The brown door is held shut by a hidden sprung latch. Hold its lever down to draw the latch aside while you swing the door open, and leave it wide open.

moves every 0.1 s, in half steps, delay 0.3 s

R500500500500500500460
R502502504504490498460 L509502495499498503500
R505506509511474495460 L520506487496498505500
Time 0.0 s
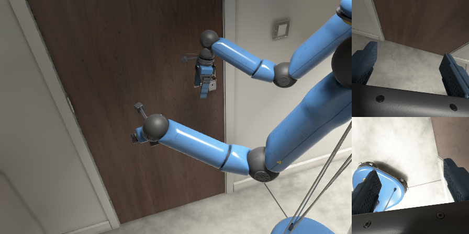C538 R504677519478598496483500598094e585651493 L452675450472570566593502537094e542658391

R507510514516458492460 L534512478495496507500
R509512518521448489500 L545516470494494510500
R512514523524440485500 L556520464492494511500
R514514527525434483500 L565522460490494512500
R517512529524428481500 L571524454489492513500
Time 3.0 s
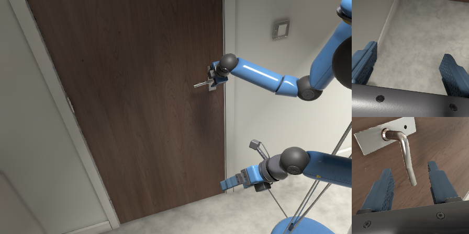C538 R520686555474570566519571432052e607663485 L523695403435571527574552543094e636648358

R450548542494476523500
R457540534494480519460
R471528522497488511460
R482514514500496504460
R494506505
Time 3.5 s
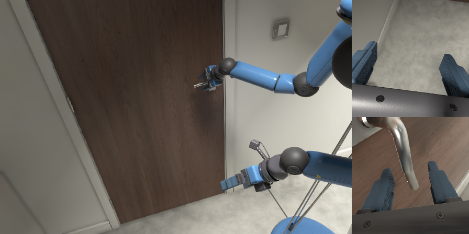C538 R508697565451567556519571432052e606662490 L523695403435571527574552543094e636648358

R498500501500500500460
R500500500500500500472
hold
hold
hold
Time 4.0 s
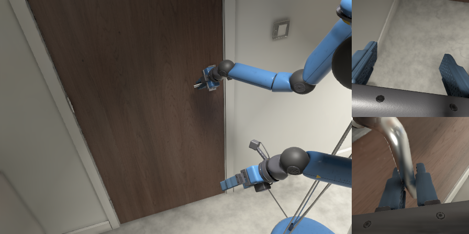C538 R505700568447565554519571432020e603660493 L523695403435571527574552543094e636648358

hold
R503508501502500490500
R505516502505500479500
R510532502509500461500
R515548503513498446500
R521554505514498439500
R526554507513498437500
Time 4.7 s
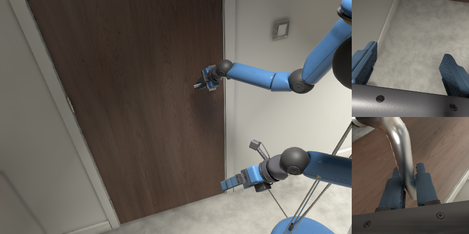C538 R505700568452568555523571433020e602659494 L523695403434571527574552543094e636648358

R530548507512500440500
R531542509510500445500
R528534506508500458500
R521526502503500471500
R518520495500502482500
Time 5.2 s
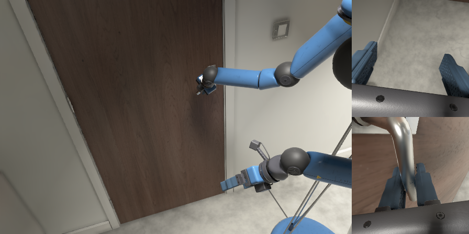C538 R510710569488574566556560443020e587651497 L523695403435571527574552543094e636648358

R517518485498504487500
R520518465497506490500
R521516449498510492500
R523516427498512492500
R522516412496516493500
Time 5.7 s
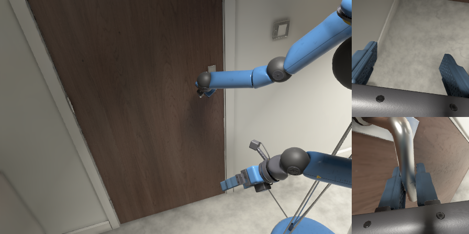C538 R513712569502572570566551445020e581647497 L523695403435571527574552543094e636648358

R520516400496518493500
R518516394496518493500
R513516390496518493500
R509516390497516495500
R499514393496516500500
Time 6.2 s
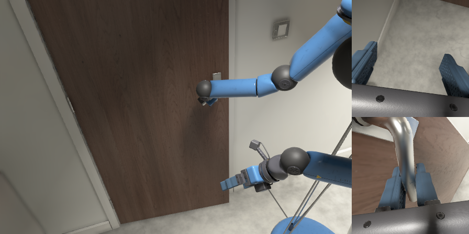C538 R516712548511572569558551437020e584651487 L523695403435571527574552543094e636648358

R490510393497516511500
R475500394499516528500
R463492398501514545500
R458486409504512552500
R460482422506510551500
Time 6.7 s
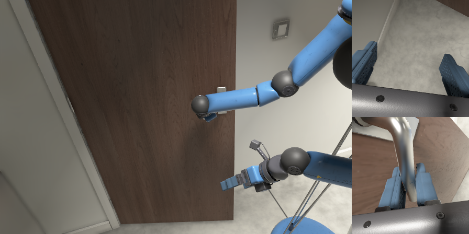C538 R515711518520573566542554427020e580650476 L524695403434571527574552543094e636648358

R463478441509508552500
R469478457509506552532
R476482474509504543500
R484488486507502530500
R491494496504500516500
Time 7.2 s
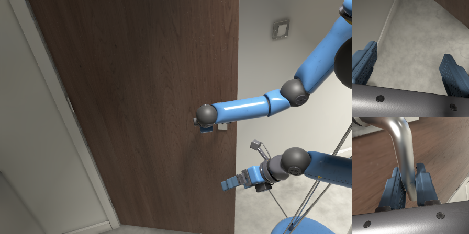C538 R505703494494572569502569428020e587654466 L524695403434571527574552544094e636648358

R495496498501500506500
hold
hold
hold
hold
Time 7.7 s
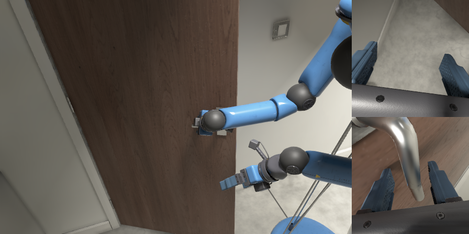C538 R501700490479566573484571431052e592657464 L523695403435571527574552543094e636648358

hold
R511492483488504504500
R523484466476510506500
R538474456468514508500
R551468451463516512500
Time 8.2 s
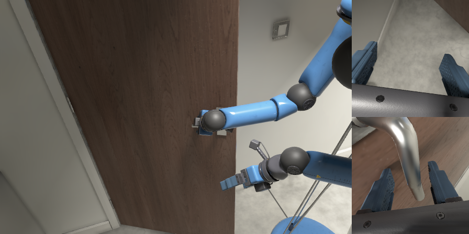C538 R501700490479566573483571431052e592657464 L523695403435571527574552543094e636648358

R571468450460518514500
R587470451458520515500
R600470458459520517500
R607472472461520520487
R606470497462522522500
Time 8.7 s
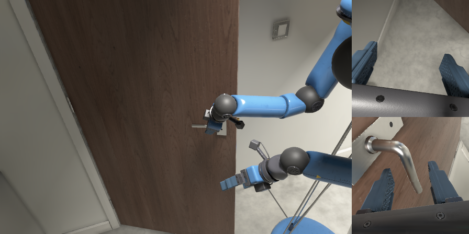C538 R513693478480583552468545416052e601662465 L523695403435571527574552543094e636648358

R601468522463522519475
R588466549463522519500
R572464571464522518483
R555464584468522516500
R538462591469522518500
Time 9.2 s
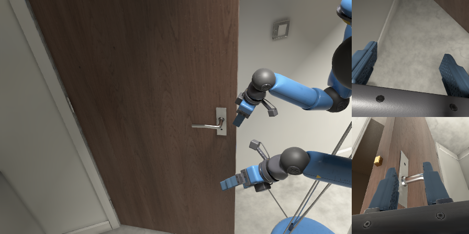C538 R541684473470593523447504415031e628668472 L523695403435571527574552543094e636648358

R519458594470520520500
R500454592473520521500
R478450583472516524500
R458448571470512525500
R441448551471508522500
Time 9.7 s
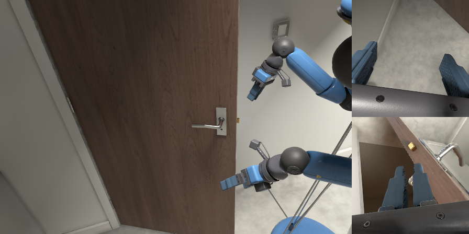C538 R555674496455589500434467432014e641668471 L523695403435571527574552543094e636648358

R429446528469504518500
R423446504469500514500
R425448485471496513500
R433456474475496508500
R445462468479498504500
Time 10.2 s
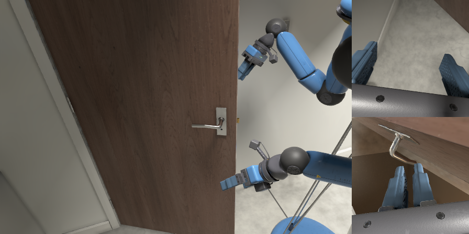C538 R543659512437575481438437453014e624667483 L523695403435571527574552543094e636648358

R462476461485498501500
R479488455487496497500
R482494439488494495500
R478496426491494496500
R474496410493494495500
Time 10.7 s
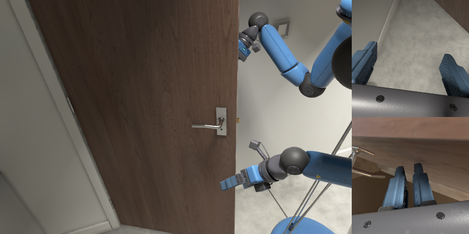C538 R526648505434566464443425467013e612664491 L523695403435571527574552543094e636648358

R470498398495494494500
R462498391495494496500
R459498390495494496500 L500500500
R458498391495494496500
R454498393495494496500
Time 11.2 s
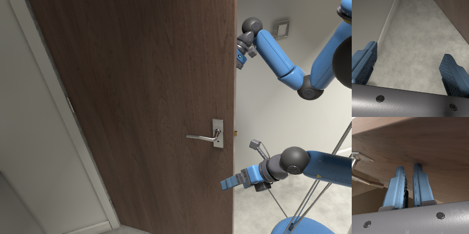C538 R520647484440566455441425470014e608663486 L523695403434571527574552543094e636648358

R449496396495496498500
R445496398496496500500
R442496400
R440498401496498500500
R434498403
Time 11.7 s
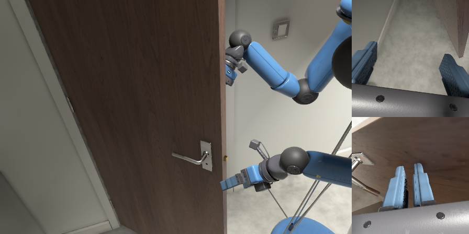C538 R507647454445566449440426470014e599661477 L523695403435571527574552543094e636648358

R429496406496500502500
R426496410496502505500
R424496413496502506500
R421498417496504506500
R416498420495504507500
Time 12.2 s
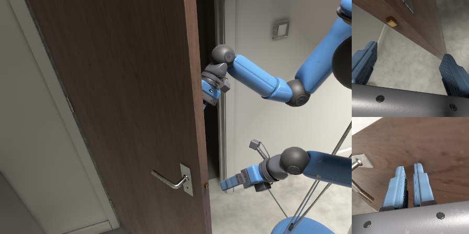C538 R490646426446565446440425471014e587654467 L523695403435571527574552543094e636648358

R411496422496506509500
R408496426497508511500
R408496430495510512500
R408496435496510513500
R419496447497510513500
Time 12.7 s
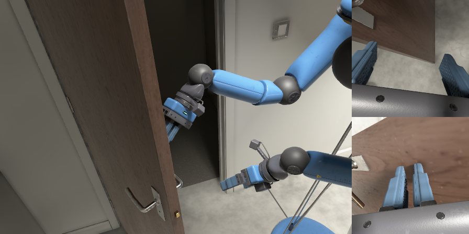C538 R467646403440559446444421476014e573641455 L523695403434571527574552543094e636648358

R433496462498510510500
R455498478498510510500
R473498491
R487500502499504503500
R496498505
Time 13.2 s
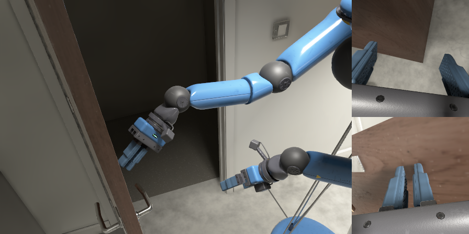C538 R445645385430551449450415483014e560619444 L523695403435571527574552543094e636648358

hold
hold
R511504508
R525508514502498499540
R543512523503496496540
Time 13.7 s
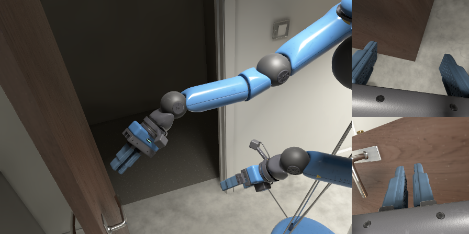C538 R441645384427548451452413485014e558614442 L523695403435571527574552543094e636648358

R556510530502496495540
R565510534502498495540
R567508533502498495540
R560508530502498495540
R549508524503498496533
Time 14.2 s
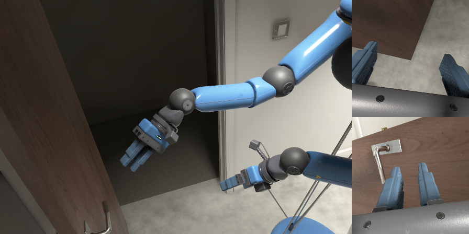C538 R450647388429551450451415483032e565629446 L523695403435571527574552543094e636648358

R527504513
hold
R500500500
hold
hold
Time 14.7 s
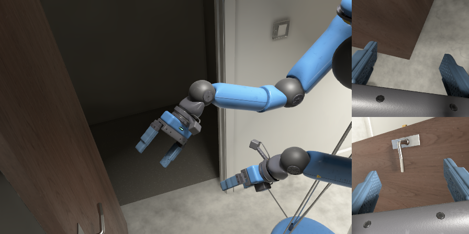C538 R464649395432554450448417481094e575642451 L523695403435571527574552543094e636648358

hold
hold
hold
hold
hold
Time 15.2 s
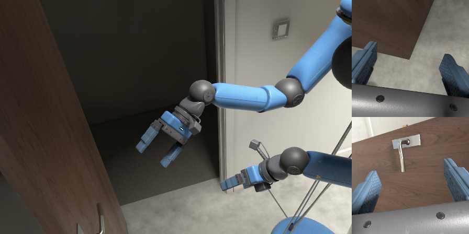C538 R464649395432554450448417481094e575642451 L523695403435571527574552543094e636648358

hold
hold
hold
hold
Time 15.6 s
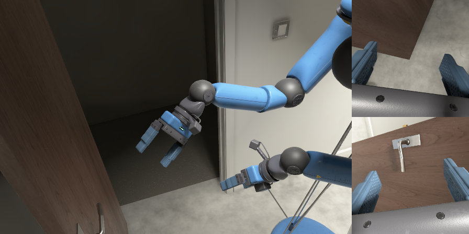C538 R464649395432554450448417481094e575642451 L523695403435571527574552543094e636648358

hold
hold
hold
R500500500
done
